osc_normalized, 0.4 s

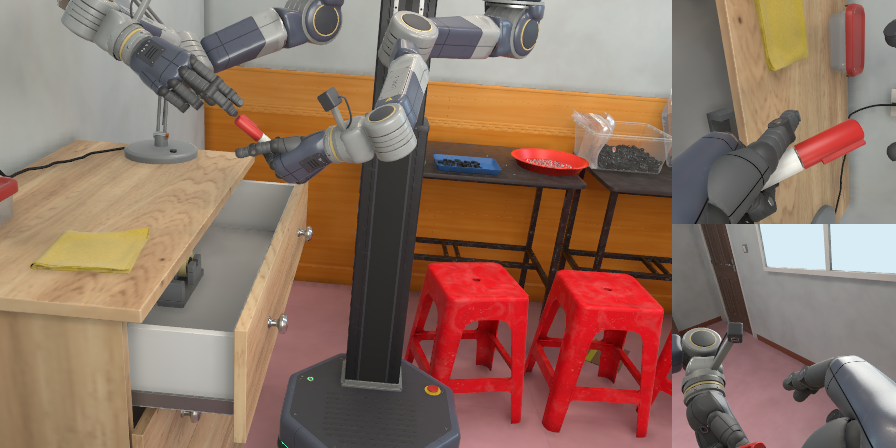R 551 -302 1181, -31 67 -67, 84 52 13, 96, tips 16 -10 123, 23 105 124, 6 103 126, -10 40 66, -22 38 59. L 466 -246 1106, -74 -66 11, -38 55 74, 0, tips 65 -96 79, 23 -42 58, 6 -42 52, -12 -41 47, -30 -43 47. Camera 1514 -71 1371, -93 -4 -36, -7 100 6

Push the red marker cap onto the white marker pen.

[0.015, 0.012, -0.006, -0.008, 0.014, -0.035, -1.00, -0.004, 0.007, 0.004, 0.005, -0.028, 0.005, 0.000, -0.016, -0.003, 0.000, 0.000, 0.000, 0.000, 0.000, 0.000, 0.014, 0.000, -0.003, 0.007, 0.013, 0.035, 1.00, 0.000, 0.000, 0.000, 0.000, 0.000, 0.000, 0.000, 0.000, 0.000, 0.000, 0.000, 0.000, 0.000, 0.000, 0.000]
